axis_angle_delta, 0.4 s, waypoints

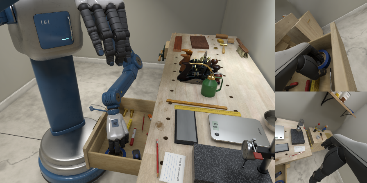R 838 5 680, 0 0 -100, 100 0 0, 136, tips 21 -15 175, 30 148 177, 6 149 178, -18 150 173, -40 147 146. L 617 88 24, 1 1 -100, -94 33 0, 19, tips 22 -45 177, 34 -84 179, 9 -86 178, -14 -57 94, -30 -55 85. Camera 1337 -226 873, -71 46 -53, 55 84 0

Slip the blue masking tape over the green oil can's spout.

right rotation: 0.68 -0.71 -0.17 0.1
left position: 0.0 0.0 0.0; gripper: 1.1; thumb: 0.0 -0.8 -0.2; index: -0.1 0.5 -0.2; middle: 0.0 0.5 -0.2; ring: 0.0 -0.1 -0.1; little: 0.1 -0.1 -0.1
